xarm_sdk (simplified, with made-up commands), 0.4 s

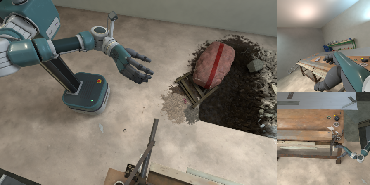R 702 -260 1101, 92 1 -39, 19 -89 42, 84, tips 15 -1 125, 21 97 126, 4 98 125, -12 98 122, -28 99 105. Camera 754 -577 1529, -14 43 -89, 98 19 -6
arm.set_servo_cartesian([701.8, -259.8, 1101.2, 133.3, -55.1, 52.8])
arm.set_gripper_position(742)
arm.move_thumb(15.2, -0.9, 125.2)
arm.move_index(21.0, 97.4, 125.9)
arm.move_middle(4.0, 98.4, 125.2)
arm.move_ring(-12.3, 98.2, 121.6)
arm.move_little(-28.1, 99.3, 105.0)

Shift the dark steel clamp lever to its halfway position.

arm.set_servo_cartesian([713.2, -298.1, 1058.2, 139.2, -44.4, 62.0])
arm.set_gripper_position(690)
arm.move_thumb(15.2, -1.5, 124.1)
arm.move_index(21.0, 95.9, 125.6)
arm.move_middle(4.1, 93.9, 125.2)
arm.move_ring(-12.3, 96.2, 121.6)
arm.move_little(-27.0, 97.3, 106.0)
